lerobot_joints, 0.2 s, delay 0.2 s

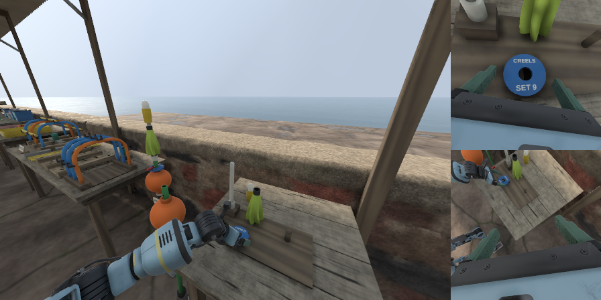R joints 13 134 33 90 -30 67 -42, 524 -290 492, 36 46 -81, 86 -50 10, 110. L joints 68 32 -44 94 -147 62 24, 651 188 47, 64 -22 -74, -31 -95 1, 110. Torso joints 379. Base. Head 24 20. Camera 209 38 583, 86 38 -34, 41 -91 0
{"right_j1.pos": 12.8, "right_j2.pos": 134.1, "right_j3.pos": 33.1, "right_j4.pos": 89.8, "right_j5.pos": -29.7, "right_j6.pos": 67.3, "right_j7.pos": -41.8, "right_grip.pos": 100, "left_j1.pos": 67.9, "left_j2.pos": 32.3, "left_j3.pos": -44.4, "left_j4.pos": 94.3, "left_j5.pos": -147.2, "left_j6.pos": 62.1, "left_j7.pos": 24.3, "left_grip.pos": 100, "t1.pos": 379.4, "forward.pos": 0.0, "left.pos": 0.0, "turn_left.pos": 0.0, "pan.pos": 24.0, "tilt.pos": 20.0}

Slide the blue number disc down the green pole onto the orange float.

{"right_j1.pos": 12.8, "right_j2.pos": 134.1, "right_j3.pos": 33.1, "right_j4.pos": 89.9, "right_j5.pos": -29.7, "right_j6.pos": 67.3, "right_j7.pos": -41.8, "right_grip.pos": 100, "left_j1.pos": 68.6, "left_j2.pos": 29.8, "left_j3.pos": -45.2, "left_j4.pos": 88.4, "left_j5.pos": -147.9, "left_j6.pos": 58.7, "left_j7.pos": 22.5, "left_grip.pos": 100, "t1.pos": 379.4, "forward.pos": 0.0, "left.pos": 0.2, "turn_left.pos": 0.0, "pan.pos": 24.0, "tilt.pos": 20.0}
